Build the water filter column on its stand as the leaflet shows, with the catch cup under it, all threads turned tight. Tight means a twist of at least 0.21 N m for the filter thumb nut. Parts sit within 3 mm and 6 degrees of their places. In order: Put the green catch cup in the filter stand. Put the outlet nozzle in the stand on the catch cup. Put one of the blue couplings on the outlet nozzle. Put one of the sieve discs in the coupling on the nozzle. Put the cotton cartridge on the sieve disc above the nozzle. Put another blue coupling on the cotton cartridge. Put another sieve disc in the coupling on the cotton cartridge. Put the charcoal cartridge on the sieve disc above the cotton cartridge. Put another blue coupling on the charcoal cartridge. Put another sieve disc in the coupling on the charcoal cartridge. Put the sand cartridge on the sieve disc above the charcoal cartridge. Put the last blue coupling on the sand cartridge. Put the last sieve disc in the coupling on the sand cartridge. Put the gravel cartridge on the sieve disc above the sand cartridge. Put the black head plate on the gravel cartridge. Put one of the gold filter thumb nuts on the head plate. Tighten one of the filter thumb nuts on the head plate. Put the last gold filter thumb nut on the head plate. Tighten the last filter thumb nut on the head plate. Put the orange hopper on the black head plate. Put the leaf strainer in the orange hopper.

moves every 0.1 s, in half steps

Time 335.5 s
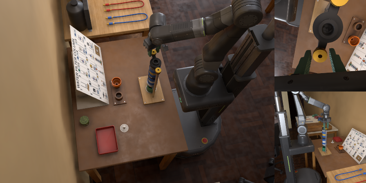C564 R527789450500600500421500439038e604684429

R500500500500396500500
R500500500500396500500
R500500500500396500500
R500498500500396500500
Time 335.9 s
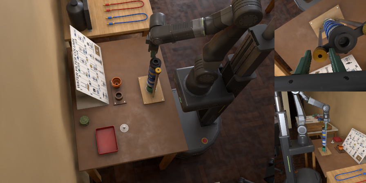C564 R527789450500600500487500401038e604684429

R500498500500396500500
R500500500500396500500
R500500500500396500500
R499500498500398500500
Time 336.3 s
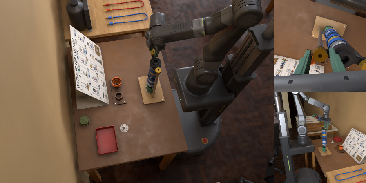C564 R527789450500600500561500420038e604684429

R499500498500398500500
R500500500500396500500
R500500500500396500500
R500500500500396500500
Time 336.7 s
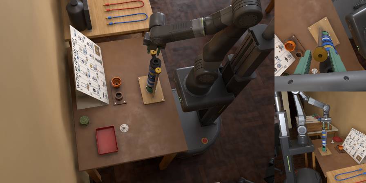C564 R527789450500600500599500486038e604684429

R500500500500396500500
R500500500500396500500
R500500500500396500500
R500500500500398500500
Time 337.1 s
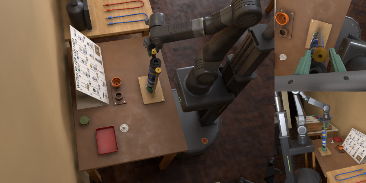C564 R527789450501600500580499560038e604684429

R500500500500398500500
R499500498500404500500
R499498498500438500500
hold
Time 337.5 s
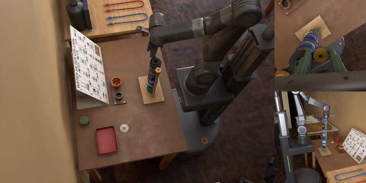C564 R527789450501600500528499596038e604684429

hold
R502500499498500501482
hold
R500500500
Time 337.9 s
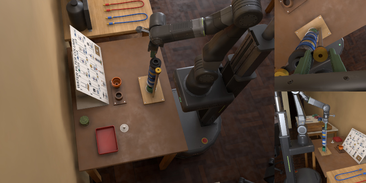C564 R527789450500600500526500596037e604684429

hold
hold
hold
R500500500500502500492
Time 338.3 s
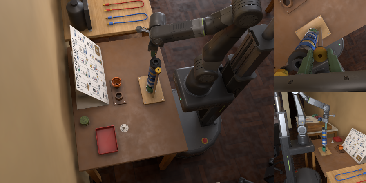C564 R527789450500600500527500596028e604684429

hold
hold
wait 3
R500500500500544500500
R500500500500590500500
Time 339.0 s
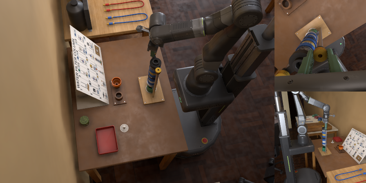C564 R527789450500600500539500592028e604684429

R500500500502606499500
R500500500502606499500
R500500500500608500500
R500500500500608500500
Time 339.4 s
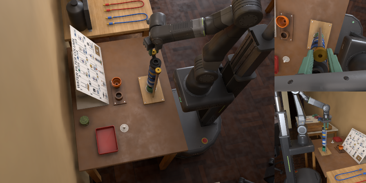C564 R527789450500600500594500535028e604684429

R500500500500608500500
R500500500500608500500
R500500500500608500500
R500500500500608500500
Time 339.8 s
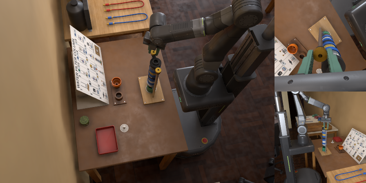C564 R527789450500600500590500456028e604684429

R500500500500608500500
R500500500500606500500
R500500500500606500500
R500500500500608500500
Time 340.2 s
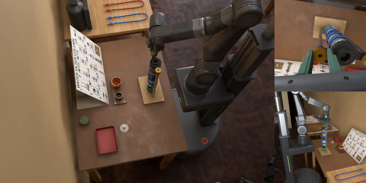C564 R527789450500600500531500405028e604684429

R500500500500608500500
R500500500500604500500
R500500500500584500500
R500500500500562500500
